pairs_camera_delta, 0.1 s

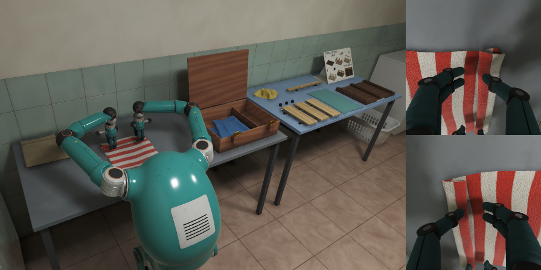R -403 11 1921, -17 72 67, 51 65 -56, 32, tips 0 -25 145, 12 24 146, -12 24 146. L -545 56 1834, -17 73 66, -52 -63 57, 32, tips 0 25 145, 12 -24 146, -12 -24 147. Base. Camera 1153, 8 -83 -55

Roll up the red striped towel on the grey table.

R: position x=+0 y=-14 z=+5 rotation rx=-4.7 ry=+1.5 rz=-2.8 grip=+1 thumb thumb_x=+0 thumb_y=+0 thumb_z=+0 index index_x=+0 index_y=+1 index_z=+0 middle middle_x=+0 middle_y=+1 middle_z=+0 | L: position x=-9 y=-12 z=+1 rotation rx=-4.7 ry=+1.2 rz=-2.4 grip=-1 thumb thumb_x=+0 thumb_y=+1 thumb_z=+0 index index_x=+0 index_y=+0 index_z=+0 middle middle_x=+0 middle_y=+0 middle_z=+0 | base forward=+0 left=+0 turn_left=+0.0
